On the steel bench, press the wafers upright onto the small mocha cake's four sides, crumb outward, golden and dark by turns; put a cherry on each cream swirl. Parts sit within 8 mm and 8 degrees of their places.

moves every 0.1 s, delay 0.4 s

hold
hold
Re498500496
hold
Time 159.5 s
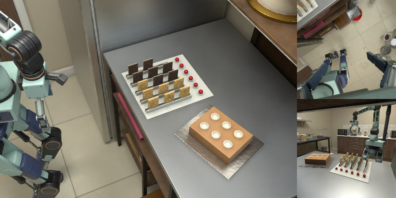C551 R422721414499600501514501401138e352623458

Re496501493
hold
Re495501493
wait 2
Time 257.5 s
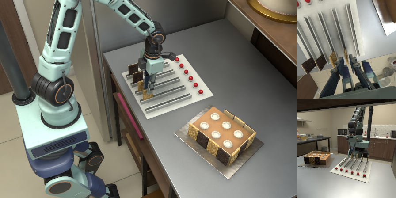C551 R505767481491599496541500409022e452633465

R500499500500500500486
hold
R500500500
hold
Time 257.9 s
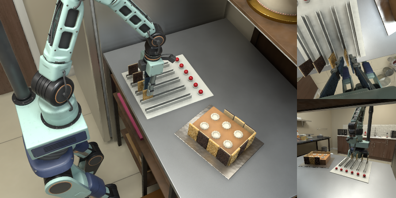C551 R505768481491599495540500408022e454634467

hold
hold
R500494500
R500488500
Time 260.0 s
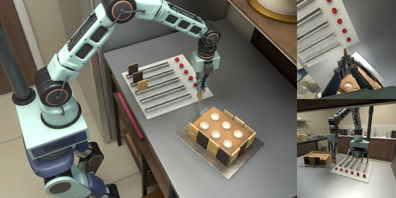C551 R563762475502600497596499529007e485651460

R504502494
hold
hold
hold
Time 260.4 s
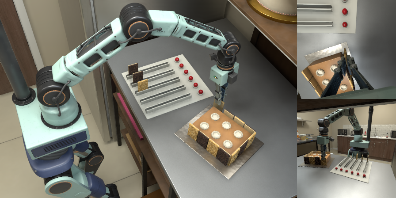C551 R579766463504600494575501566007e496662453

R496501497499500500500
R493503494498500500500
R493503493498500500500
R494502494
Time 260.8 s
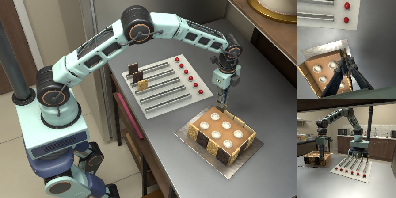C551 R580766461505600494573501568007e497662452

R496501497
hold
hold
R499500499
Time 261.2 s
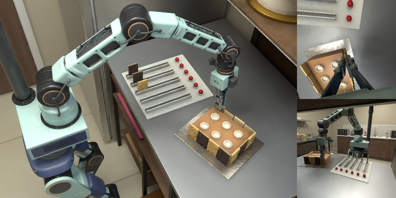C551 R578767459505599491573502568007e495660452

R500500500500501501510
hold
hold
hold
hold
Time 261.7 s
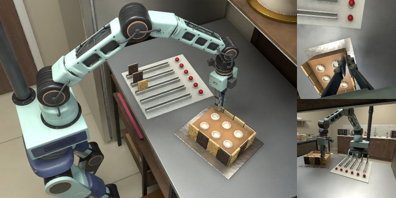C551 R577768458506599491573502568007e495660452

R500495500
R500490501
R500485501
R498484502500501500505
R487486508500507500500
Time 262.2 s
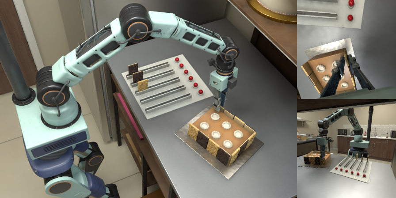C551 R577768458505600491574502568017e495660452

R473489516501515500500
R460492524502522500500
R453495527502528500500e468475518
R448497529502533500500e466477520
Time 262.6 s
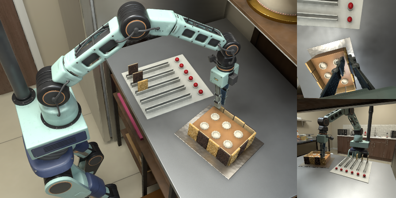C551 R577762459505600491574502567018e494658452

R446499531502536500500
R445500531501539501500
R445501531501541501500
R446502531501541501500
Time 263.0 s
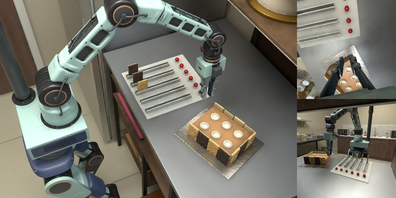C551 R564758466503600492588501547022e483648457

R445503532501541501500
R445503532501540502500
R445504531500538502500
R446504530500535502500
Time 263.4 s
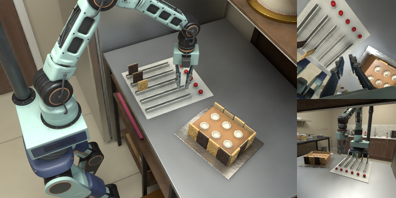C551 R538758481500600493599499486022e468640464

R449503529499531502500
R458503524499526502500
R466503520500520501500
R480502511500511501500
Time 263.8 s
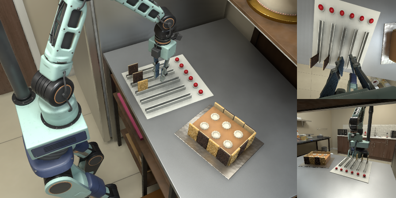C551 R514760494496600495574500433022e454635468

hold
hold
hold
R501511499500500501500e503505509
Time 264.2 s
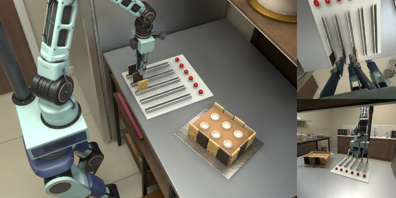C551 R495761505493600496543499410022e445633470

R501521499
R501519500500500501500
R500510499
R500504499
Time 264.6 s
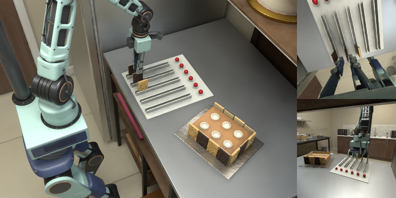C551 R493761506492600496540500408022e445633471

hold
hold
R500500500500500500486
hold
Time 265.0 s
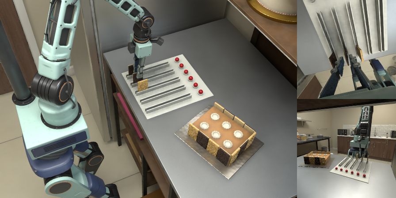C551 R494768505491599496540500408022e448636475

hold
hold
hold
hold
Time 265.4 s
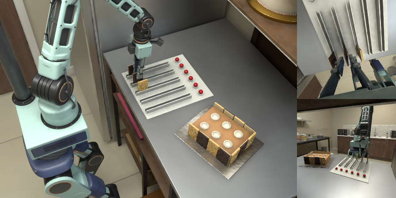C551 R494768505491600496540500408020e448636475

R500494500
R500488500
R500483500
R502483500500501500500
R508485498499509499500
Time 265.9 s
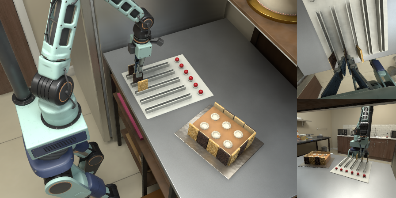C551 R494768505491600496540500408007e448636475

R515487495499518499500
R522490492500527498500
R527492489500533498500
R532495486500538498500
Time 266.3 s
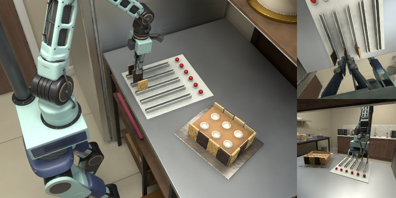C551 R494762505491600496540500408007e445634472

R537497483500542497500
R540498479500544497500
R541500476500545498500e513510512
R543501473500545498500
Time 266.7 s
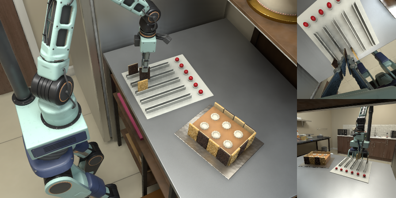C551 R502757502493600499504499400007e446634471

R542503473501544498500
R543504470501545498500
R542506470501544499500
R541507471501544499500
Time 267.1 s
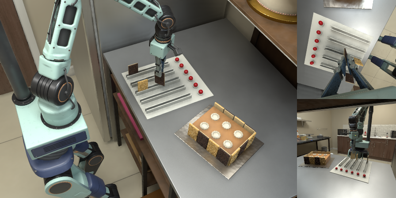C551 R519757493496600502442499419007e452637475

R540508471502544499500
R538510472502544499500
R535511474502541499500
R532511476502538499500
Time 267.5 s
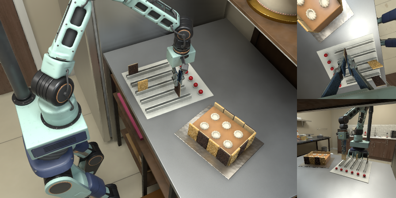C551 R538758481500600504404501472007e462644479

R528510480502533499500e521521503
R523508483502527499500e517519502
R517507488501520499500
R508503493500511499500
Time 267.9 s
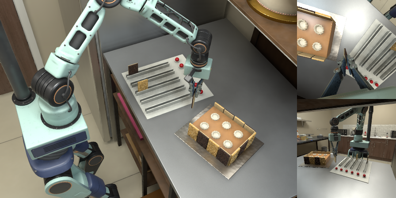C551 R554762469503600505407501536007e475654481

R502501498500504500500
hold
hold
R502500497500500500500
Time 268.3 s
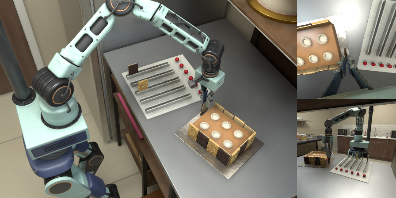C551 R565766462506600506429500571007e483662481

R504500494501500501500
R504501493
R504502495
R504502496
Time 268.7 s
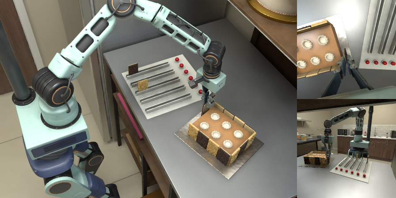C551 R565767461506600506432500573007e483663481

R505502495
R503501496
hold
hold
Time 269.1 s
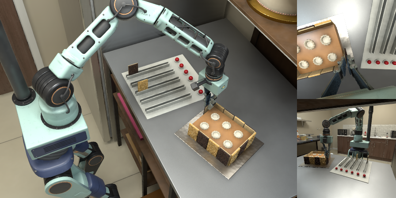C551 R567767459505600507432498573007e486664479

R501500498
R500500499499501499510
hold
hold
R500500501
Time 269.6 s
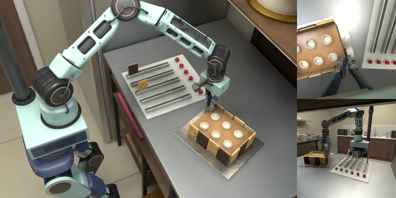C551 R568767458504600507432498573007e487665478

R500499501
R500495501
R499490501
R499486501
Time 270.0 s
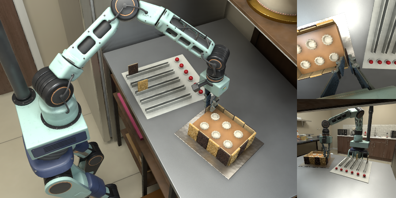C551 R568767458505600506433499574017e486664479

R499484500500498500505
R494485503499491500500
R487488506499483500500
R480491510498475500500
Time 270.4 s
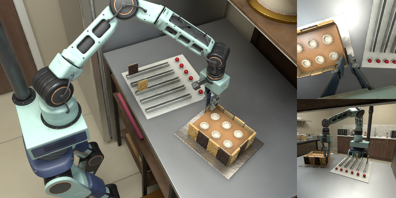C551 R567764458505600506433499574017e486663479

R475493513497468500500
R470496516497463500500
R467498517497460500500
R464499519497457501500e474480498
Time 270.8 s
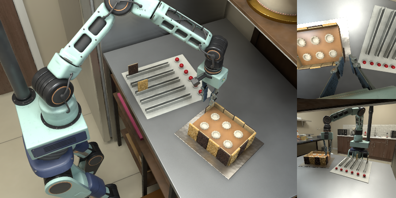C551 R564758460505600506421500561022e482659478

R461500520497455501500e474480497
R460501521498454501500e475480494
R459502520498455502500
R459503521498455502500
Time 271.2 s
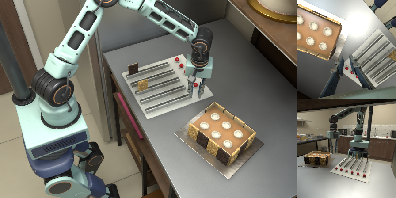C551 R552757466503600504401502517022e472649477

R459503522499455503500
R459503521499455503500
R461504520500455503500
R462504520500456503500
